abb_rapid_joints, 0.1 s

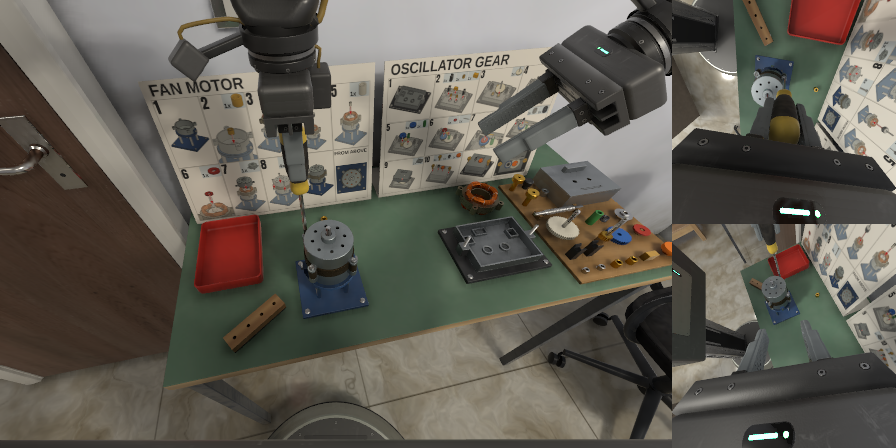R joints 130 59 -99 120 -49 44 91, 425 -196 316, 0 71 -71, 100 -1 0, 46. L joints 137 9 -103 105 -71 44 106, 424 51 279, 0 0 -100, 99 13 0, 29. Torso joints 617. Base. Head 0 50. Camera 127 -1 508, 64 0 -77, 0 -100 0
T_ROB_R: MoveAbsJ [129.7,59.0,-98.8,119.9,-48.9,44.0,90.8], vmax, fine, tool0;
T_ROB_R: g_MoveTo 45.8;
T_ROB_L: MoveAbsJ [137.4,8.5,-102.8,105.2,-71.5,43.8,106.3], vmax, fine, tool0;
T_ROB_L: g_MoveTo 29.0;
Set_torso [616.9];
Set_base [0.0,0.0,0.0];
Set_head [-0.1,50.0];

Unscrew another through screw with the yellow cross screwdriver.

T_ROB_R: MoveAbsJ [129.8,59.1,-98.7,120.1,-48.9,44.0,90.9], vmax, fine, tool0;
T_ROB_L: MoveAbsJ [138.4,8.4,-103.4,105.1,-70.7,44.6,92.8], vmax, fine, tool0;
T_ROB_L: g_MoveTo 0.4;
